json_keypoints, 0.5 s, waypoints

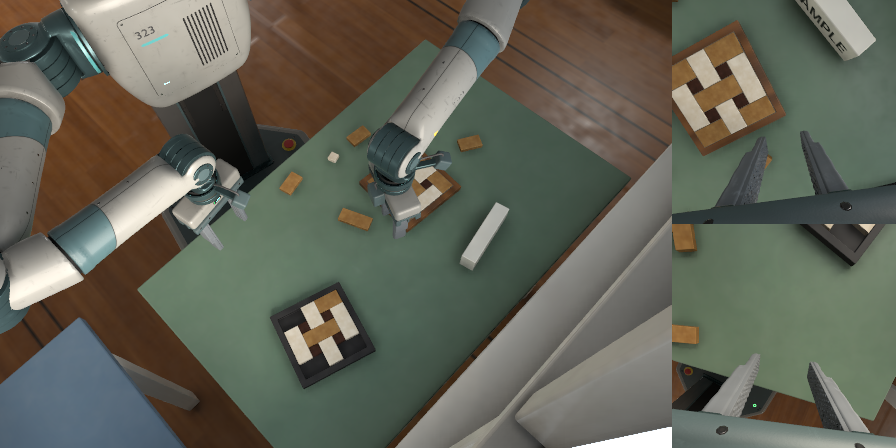R 393 -112 82, 0 0 -100, 37 -93 0, 65. L 561 171 66, 1 -1 -100, 98 -20 1, 45. Base. Camera 951 -109 1096, -40 16 -90, 54 84 -8
{"right": {"points": [393.1, -111.9, 201.7, 377.4, -72.5, 81.6, 409.2, -151.8, 81.8]}, "left": {"points": [560.1, 172.1, 186.1, 592.9, 164.7, 66.4, 528.8, 177.8, 65.9]}, "base": [0.0, 0.0, 0.000]}

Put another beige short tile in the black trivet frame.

{"right": {"points": [337.1, 47.8, 170.5, 319.8, 86.4, 50.3, 355.0, 8.6, 50.6]}, "left": {"points": [508.4, 361.1, 191.0, 539.9, 351.8, 71.0, 477.3, 371.0, 71.0]}, "base": [-0.1, 0.0, 0.000]}
